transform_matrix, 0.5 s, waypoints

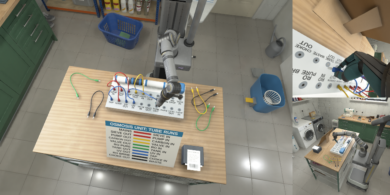R 559 -33 134, -51 -12 -85, 77 -51 -39, 2, tips 14 29 104, 14 50 106, 6 38 53. Base. Camera 1078 -64 1191, -45 -5 -89, -14 99 2
matrix: 0.385 0.766 -0.515 0.559 0.852 -0.509 -0.120 -0.033 -0.354 -0.392 -0.849 0.134; gripper: 0.002; thumb: 0.014 0.029 0.104; index: 0.014 0.050 0.106; middle: 0.006 0.038 0.053
base: 0.000 0.000 0.000

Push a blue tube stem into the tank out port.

matrix: 0.500 0.708 -0.499 0.562 0.539 -0.705 -0.460 -0.038 -0.677 -0.039 -0.735 0.118; gripper: 0.000; thumb: 0.017 0.051 0.095; index: 0.017 0.029 0.096
